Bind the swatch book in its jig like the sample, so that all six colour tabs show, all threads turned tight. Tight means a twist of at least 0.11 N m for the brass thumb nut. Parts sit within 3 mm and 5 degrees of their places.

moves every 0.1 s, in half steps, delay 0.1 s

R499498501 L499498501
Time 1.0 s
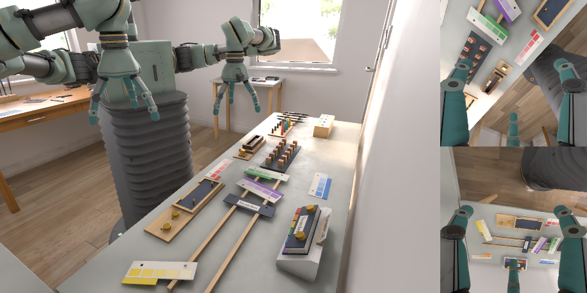C525 R438541399500600500580500560142t500418647i571541647m429541647e374502377 L509556458500600500420500440142t500582647i571459647m429459647e546506517

B503497500
B512489499
B523479497
B533469496
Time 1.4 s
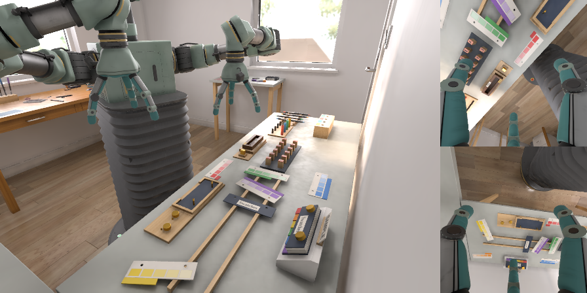C525 R438540396500600499580500560142t500418647i571541647m429541647e374502375 L509556455500600499420499440142t500582647i571459647m429459647e545506514

B540462495
B544459495
B542461495
B537466496
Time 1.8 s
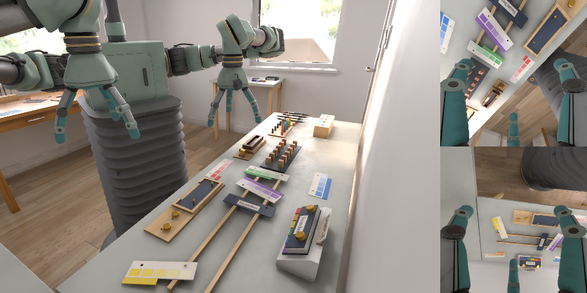C525 R433541370500600500581500559142t500418647i571541647m429541647e370502354 L505556428500600501419500441142t500582647i571459647m429459647e543506490

B528474497
R500492514 B518484498
hold
hold
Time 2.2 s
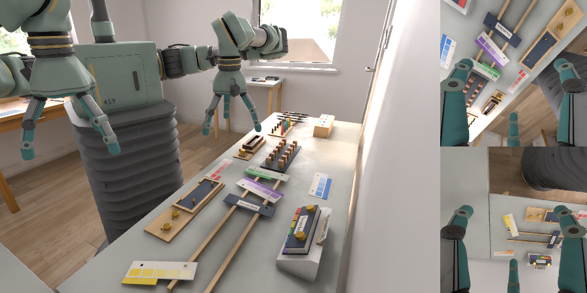C525 R430541356500600500581499558142t500418647i571541647m429541647e367502338 L503556413500600501419500442142t500582647i571459647m429459647e541506473

hold
hold
hold
hold
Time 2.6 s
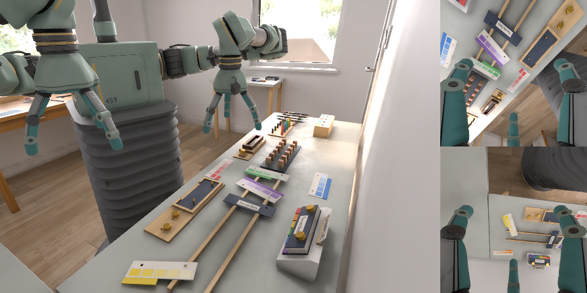C525 R431540358500600500581500558142t500418647i571541647m429541647e367502338 L503556416500600500419500442142t500582647i571459647m429459647e541506473

hold
hold
hold
hold
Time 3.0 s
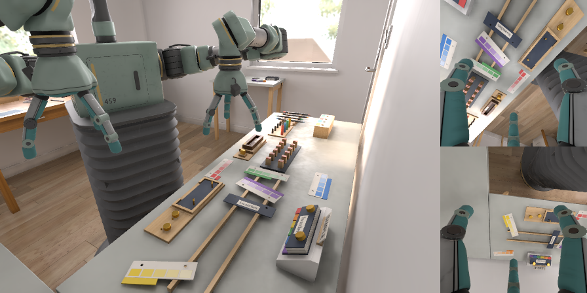C525 R431541357500600500581500558142t500418647i571541647m429541647e367502338 L503556414500600500419500442142t500582647i571459647m429459647e541506473

hold
hold
hold
hold
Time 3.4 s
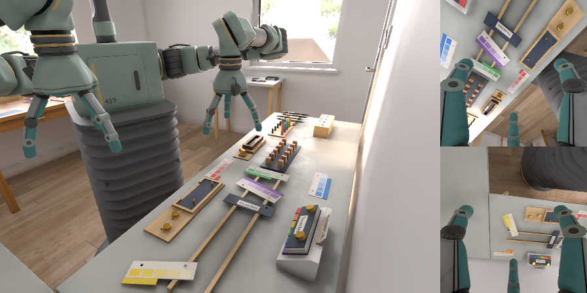C525 R431541357500600500581500558142t500418647i571541647m429541647e367502338 L503556415500600500419500442142t500582647i571459647m429459647e541506473

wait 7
L504502501500498500500t500494500i495503500m505503500
L514510500500496500500t500488500i489506500m511506500
L537538498500492500500t500488500i490506500m510506500
L557568495500488500500t500491500i491505500m509505500
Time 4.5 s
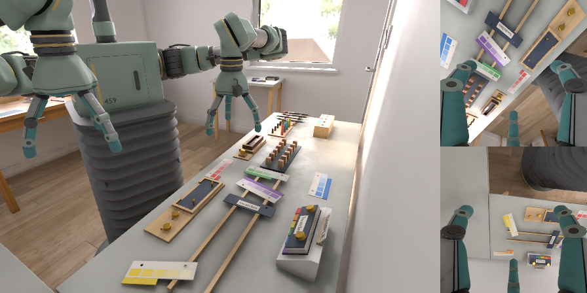C525 R431541357500600500581500558142t500418647i571541647m429541647e367502338 L505557414500600500420500441131t500574647i564463647m436463647e541507473

L571604495501486499500t500494500i490506500m510506500
L578628494500484497500t500495500i490506500m510506500
L578648494500484497500t500495500i490506500m510506500
L572650494499486499500t500493500i490506500m510506500
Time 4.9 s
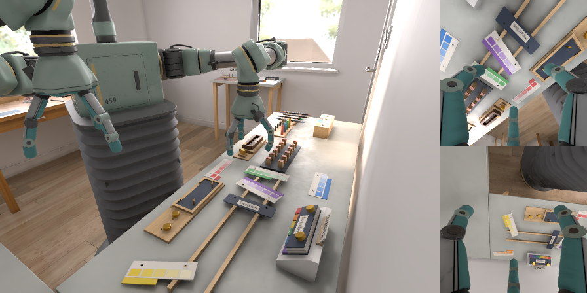C525 R431541357500600500581500558142t500418647i571541647m429541647e367502338 L517575413500600501425501434108t500565647i552470647m448470647e543515477

L555624496499488499500t500493500i490506500m510506500
L537586500t500492500i490506500m510506500
L517542500t500492500i496502500m504502500
Lt500491500i496502500m504502500
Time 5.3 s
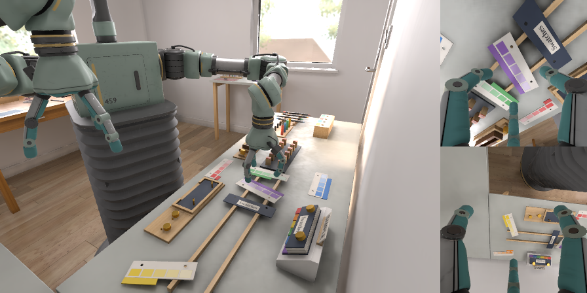C525 R431541357500600500581500558142t500418647i571541647m429541647e367502338 L526596412500600501429501429085t500556647i541476647m459476647e543527479

Lt500491500i497502500m503502500
Lt500491500
Lt500495499i490506498m510506498
Lt500497500i499500500m501501500
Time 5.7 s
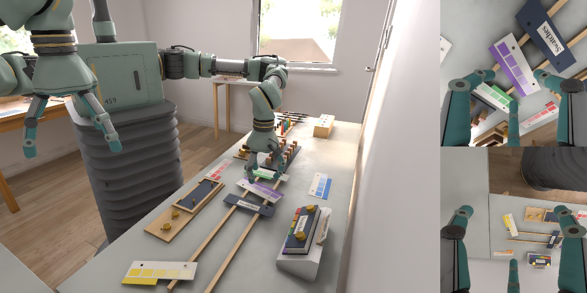C525 R431541357500600500581500558142t500418647i571541647m429541647e367502338 L527597412501600501429501429073t500546647i538478647m462478647e543528480

Lt500498500
hold
L496494501i502499500
Lm499499500
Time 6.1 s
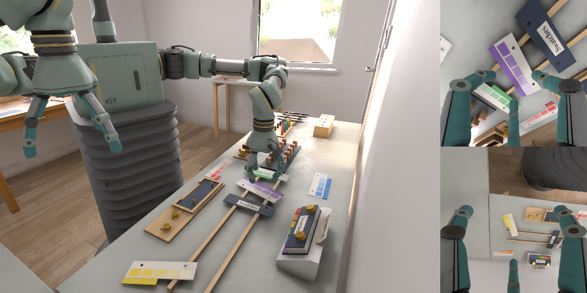C525 R431541357500600500581500558142t500418647i571541647m429541647e367502338 L527597412501600501429501429069t500543647i537478647m463479647e543528480

hold
hold
Lt500506500
hold
hold
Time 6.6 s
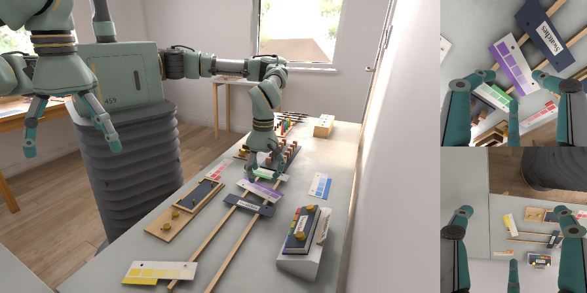C525 R431541357500600500581500558142t500418647i571541647m429541647e367502338 L526596412501600501429501429072t500545647i537478647m463479647e543528480

hold
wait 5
L500500503
L503506503
L503520503501498499500
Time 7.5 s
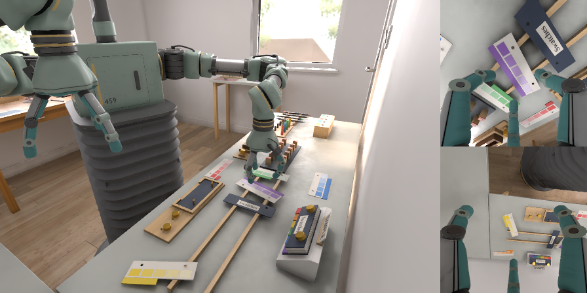C525 R431541357500600500581500558142t500418647i571541647m429541647e367502338 L527597412501600500429501429074t500549647i537478647m463479647e543528480

L503532503
L499538501
L499538501
L499530501
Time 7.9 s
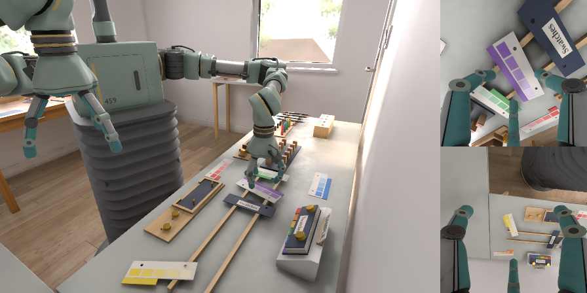C525 R431541357500600500581500558142t500418647i571541647m429541647e367502338 L527602412501600501430502429074t500549647i537478647m463479647e543531479

L499526501
L499516501
L499510501
L499504501
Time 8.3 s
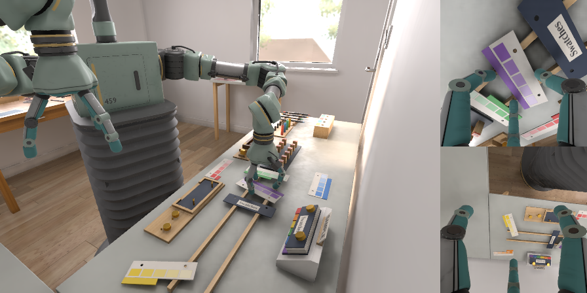C525 R431541357500600500581500558142t500418647i571541647m429541647e367502338 L527606412501600501430502429074t500549647i537478647m463479647e543533479

hold
hold
L499504501
L499506501
Li501500501
Li501501501
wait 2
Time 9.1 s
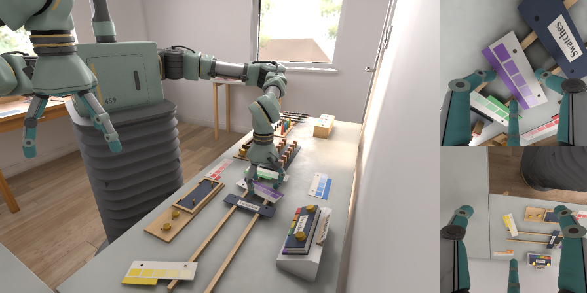C525 R431541357500600500581500558142t500418647i571541647m429541647e367502338 L527607412501600501430502428074t500549647i537478647m462478646e543534479

Lt500495500i496503500m504502500
hold
Lt500495500
Lt500495500i496503500m504502500
Lt500495500
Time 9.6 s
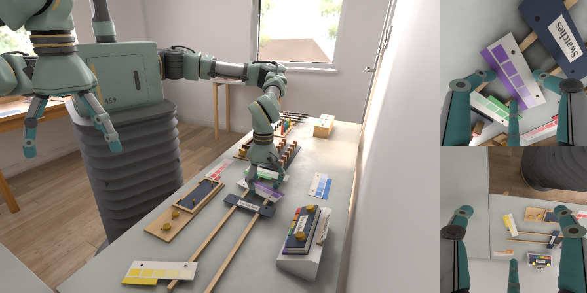C525 R431541357500600500581500558142t500418647i571541647m429541647e367502338 L527607412502600501430502428071t500544647i537479647m463479646e543534479

Lt500499500i500501500m501500500
Lt500497499i495503499m505503499
Lt500494499i492505499m508505499
hold
Lt500494499i492506499
Lt500494499i493506499m507505499
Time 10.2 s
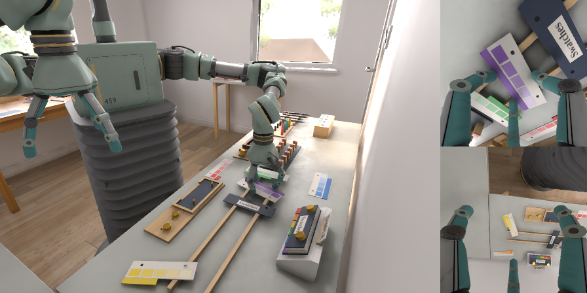C525 R431541357500600500581500558142t500418647i571541647m429541647e367502338 L527607412502600501430502428067t500542647i535479646m465479646e543534479

Lt500493499i493506499m507505499
Lt500493499i492506498m508506499
Lt500494499i493506498m506505498
L499502504
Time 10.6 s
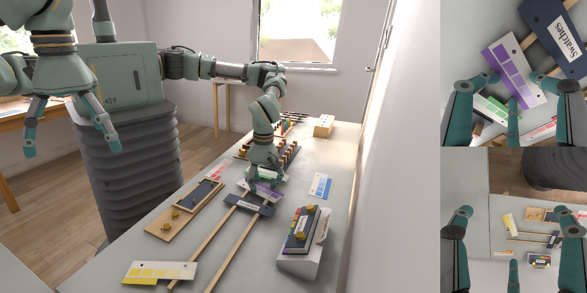C525 R431541357500600500581500558142t500418647i571541647m429541647e367502338 L527607412501600501430501429056t500538646i529481646m471481645e543534479

L499496504
L499484504
L497470503
L494456500500494500500
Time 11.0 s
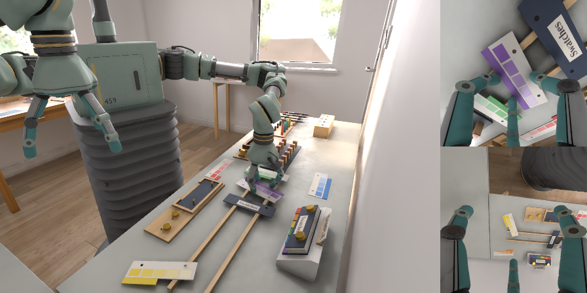C525 R431541357500600500581500558142t500418647i571541647m429541647e367502338 L527606412501600501430501429053t500539646i526482645m473481645e543534479

L487450501500482500500
L472452500499456499500
L449464500499420499500
L431478498499390499500
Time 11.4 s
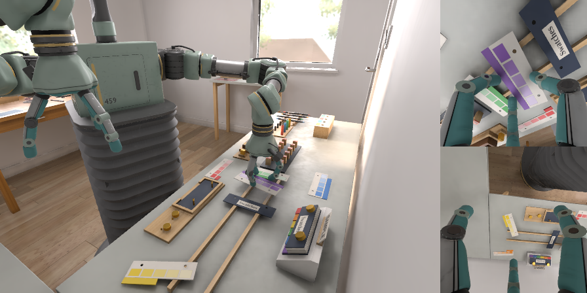C525 R431541357500600500581500558142t500418647i571541647m429541647e367502338 L526599412501600501437501422053t500539646i526482645m473482645e543530479

L421490499499370501500
L418496499499364501500
L417498498499362501500
L417500498500362500500
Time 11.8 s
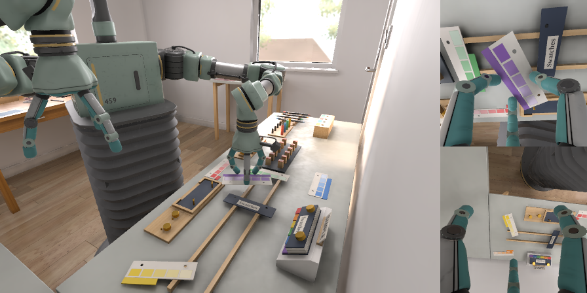C525 R431541357500600500581500558142t500418647i571541647m429541647e367502338 L513597412501600500502500400053t500539646i526482645m473482645e542535476

L418502496500364500500
L429504499500384500500
L449506500499416501500
L470504501499450501500
